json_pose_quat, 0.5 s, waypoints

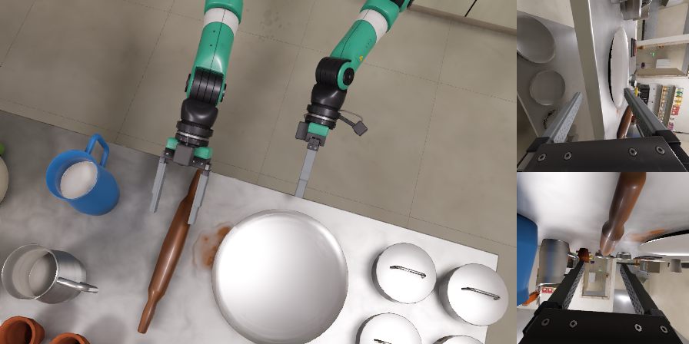R 685 -201 918, 91 -8 -40, 9 100 0, 67. L 571 31 853, 91 -8 -41, 41 -4 91, 80. Base. Camera 845 4 1815, -29 -7 -95, -21 98 -1
{"right": {"position": [0.685, -0.201, 0.918], "rotation": [0.547, 0.037, 0.836, -0.026], "gripper": 0.067}, "left": {"position": [0.571, 0.031, 0.853], "rotation": [0.401, 0.620, 0.565, 0.367], "gripper": 0.080}, "base": [0.000, 0.000, 0.000]}

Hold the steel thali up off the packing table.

{"right": {"position": [0.685, -0.201, 0.907], "rotation": [0.546, 0.038, 0.836, -0.026]}, "left": {"position": [0.571, 0.031, 0.842]}}
